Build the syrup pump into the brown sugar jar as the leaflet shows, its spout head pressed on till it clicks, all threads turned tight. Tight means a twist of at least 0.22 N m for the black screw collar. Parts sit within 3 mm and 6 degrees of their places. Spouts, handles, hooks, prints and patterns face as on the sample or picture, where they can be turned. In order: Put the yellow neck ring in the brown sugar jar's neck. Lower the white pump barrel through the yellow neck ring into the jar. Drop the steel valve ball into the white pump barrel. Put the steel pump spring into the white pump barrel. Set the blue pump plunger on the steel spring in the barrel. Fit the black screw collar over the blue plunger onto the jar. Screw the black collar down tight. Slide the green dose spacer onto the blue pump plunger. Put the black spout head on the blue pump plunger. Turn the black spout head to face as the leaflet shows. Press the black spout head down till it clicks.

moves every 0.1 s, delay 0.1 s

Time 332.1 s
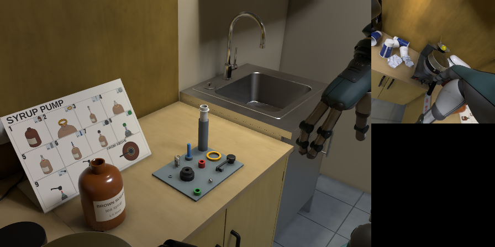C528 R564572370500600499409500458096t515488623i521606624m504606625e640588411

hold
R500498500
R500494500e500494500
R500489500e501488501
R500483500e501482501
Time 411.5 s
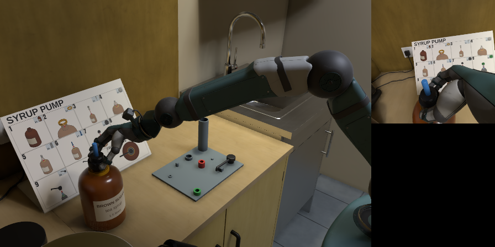C528 R444623433441568457448509585051t513511624i524577625m506577625e574558414

R494497499518479478500t502501500m500503500
R493496498523471475500t501502500
R494497497525466478500
R496498496525462482500
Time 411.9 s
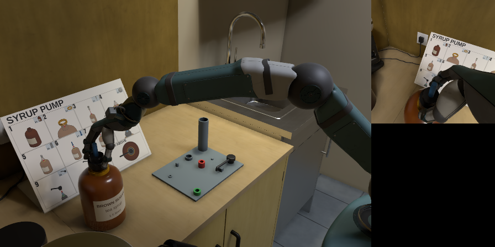C528 R443623433486594469421508561055t515512624i524581625m506582625e563568416

R497498495525460487500
R497499494524459491500
R499499494525458495500
R500500494526458499500
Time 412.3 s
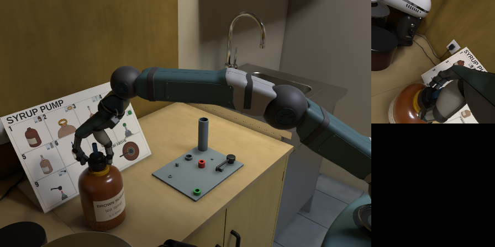C528 R443623432509599505401509509055t515512624i524581625m506582625e554578416

R502500493526460503500
R504501494528461507500
R505502495529463512500
R506502495530467515500t500505500i500495500m500495500
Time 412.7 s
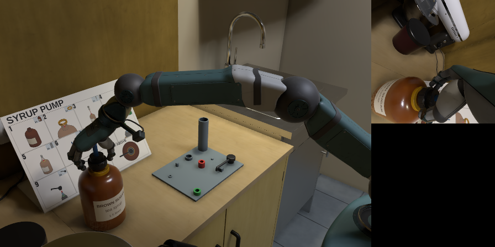C528 R443623431486589544411508456055t515512624i524581625m506582625e563567412

R506502497526475516500
R505503498520483514500t500505500i500495500m500495500
R502502499511491508500t500499500i500495500m500496500
R500501499504497503500i500495500m500496500
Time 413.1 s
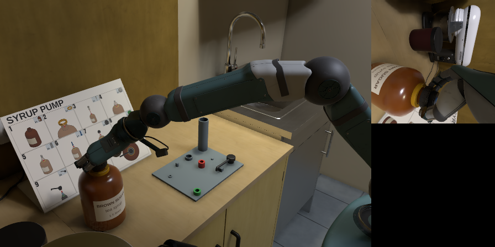C528 R444623431457567560424509436046t515515624i524576626m506575625e571559410

Ri500499500m500496500
Ri500501500m500496500
R500499501499501499500t500501500i500499500m500501500
R498499501492506494500t500505500i499496500m500499500
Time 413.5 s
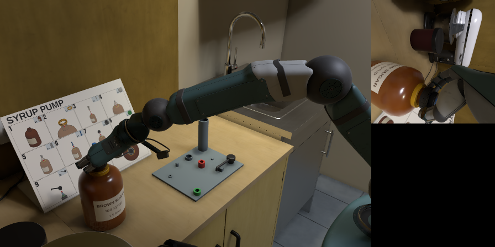C528 R444623430456567560424509436046t515513624i524575626m506573625e572559409

R497498502485512488500t501510499i499494499m500497499
R495497503477521485500t501512499i499494499m500495499
R495497504472529484500
R495497505470535487500t501512499i500494499m500495499
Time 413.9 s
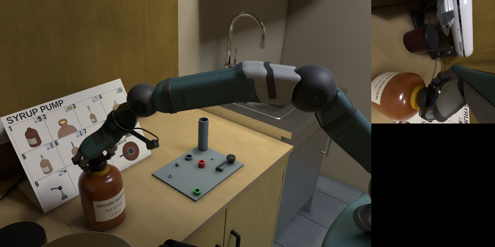C528 R444623431482586547413508452043t515515624i524573626m506572625e566564411

R496499506471538490500
R498499506472541495500
R499500506474542499500
R501500506475542503500
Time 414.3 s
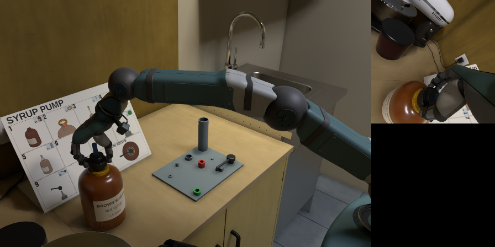C528 R443623432509600503401508511042t514515624i524572625m507572625e555578416

R502501506475541507500
R504501505476541511500
R505502504475539515500
R506503503475537520500
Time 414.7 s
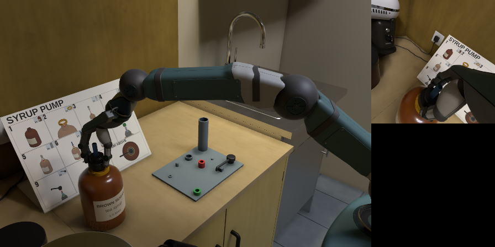C528 R443623432485594468422508562042t514515624i524571625m507573625e563568416

R507504503476533524500t502508499i499497499m500495499
R507504501480525524500t501503500i500499500m500498500
R506503500485517520500t500499500i500501500m500501500
R504502500492508512500t500497500i500503500m500503500
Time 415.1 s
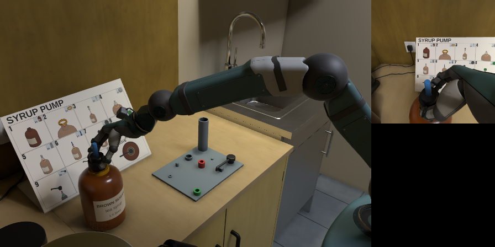C528 R444623433443570457447509585044t514515624i525573626m507575625e573558414

R501501500498502503500t500495500i500505500m500504500
R498499500505495493500i499509500m500506500
R496497499511488485500t501499500
R494497498518480478500t501501500i500503500
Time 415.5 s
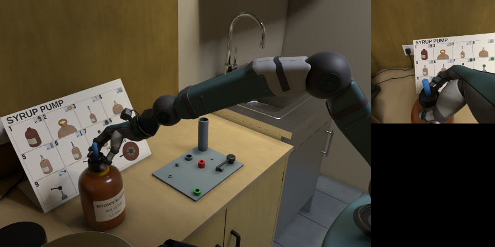C528 R444623433451576458443508582055t514511624i524581626m507581625e572559415

R494496498522471475500
R494497497525466478500i500499500
R495498496525462482500
R496498495525460487500
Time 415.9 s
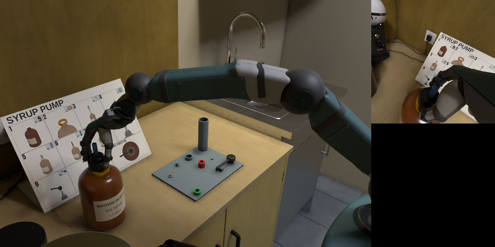C528 R443623432496597476414508550055t515512624i524581626m507582625e560572416

R497499494525459491500
R500499494525459495500
R501499493525459499500
R502500493526459503500
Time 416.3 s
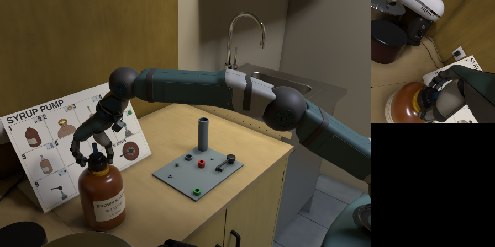C528 R443623432507599515400508495055t515512624i524581626m507582625e555577415

R503501494528460507500
R505502496530463512500
R506502496530467515500t500505500i500495500m499495500
R506503496526475516500
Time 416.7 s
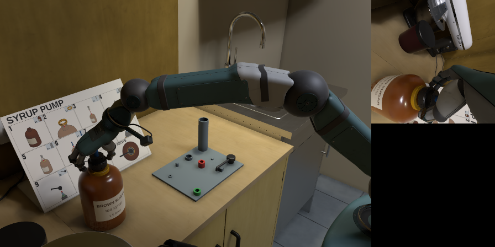C528 R444623431475582551416508447052t515513624i524580626m507581625e566564411

R505503497520483514500t500505500i500495500m500495500
R503502499511491508500t500499500i500494500m500495500
R500501500504497503500i500494500m500495500
Ri500499500m500495500
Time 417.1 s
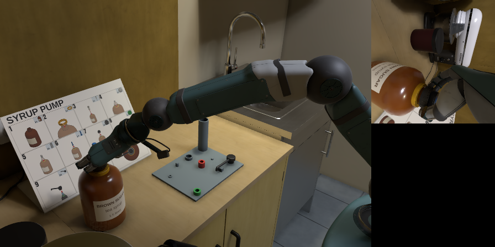C528 R444623431456567560424509435045t515514625i524574626m506574625e572559410

Rm500495500
R500500501498501499500t500504499i500497499m500499499
R498499501492506494500t500508499i499494499m500498499
R497498502485512488500t501512499i499493499m500496498
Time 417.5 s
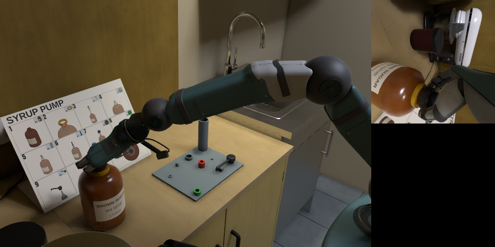C528 R444623431460571559422508438044t515514624i524573625m506573625e570560410

R495497504477521485500i499493499m500495499
R495496505472529484500m500495499
R495497505470535486500t501511499
R496499506471538490500
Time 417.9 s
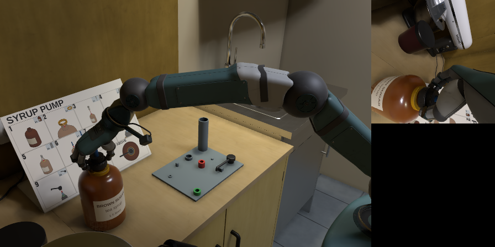C528 R443623431497594534405508469042t515515624i524572625m507572625e559572413

R498499506473540496500
R500499506474542500500
R501500506475542503500
R502501506475542506500
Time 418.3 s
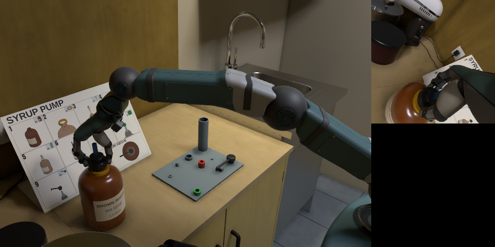C528 R443623432507600493404508525042t514515624i524572625m506572625e555577416

R504501505475541511500
R506502504475539515500
R507502503476536520500
R507504502476532524500t502508499i500496499m500496499
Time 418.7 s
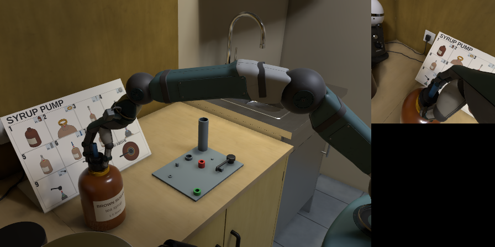C528 R444623433473589463430508571042t514515624i524572625m506573625e566564416

R507504501479525524500t501503500i500499500m500498500
R505503500484517520500t500499500i500501500m500501500
R503502499492508512500t500497500i499503500m500502500
R501501499498502503500t500495500i499504500m500504500
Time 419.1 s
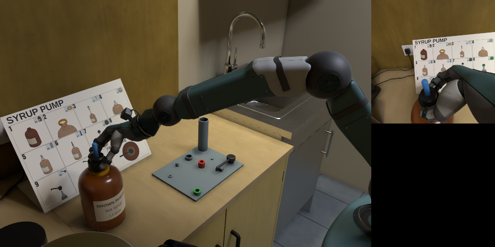C528 R445624433440567457449509585046t513514624i524574626m507575625e574558414

R498499499505495493500t501495500i500509500m500507500
R496498499511488485500t501499500i500507500m500507500
R495497499518479478500t501501500i500504500m500503500
R494496498522471476500t501502500
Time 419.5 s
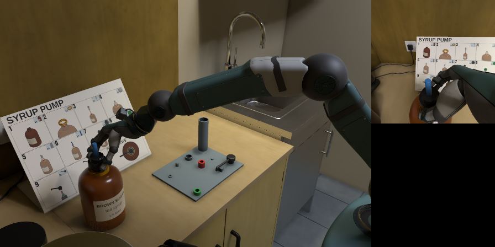C528 R444624433462583460437508577056t514511624i524582626m507582625e569562415

R494497497524466478500i500499500
R495498496524462482500
R496498495525460487500
R497499494525459492500
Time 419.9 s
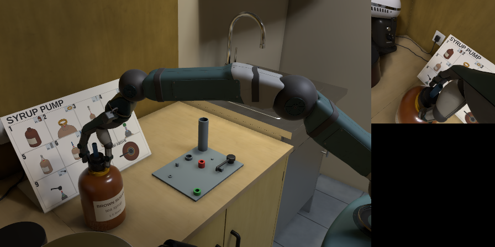C528 R443623432503599485408508537054t515512624i524581626m507582625e557575416

R499499494525458496500
R501499494526458498500
R502500494526459502500
R504501494527461507500
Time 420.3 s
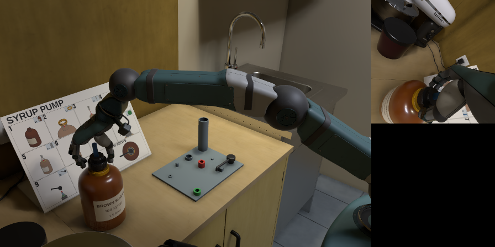C528 R443623432506598521401509487054t515512624i524581626m507582625e555577415

R505502495529464512500
R506503495530467515500t500505500i500495500m500495500
R506503496526475516500
R505502498520483514500t500505500i500495500m500495500
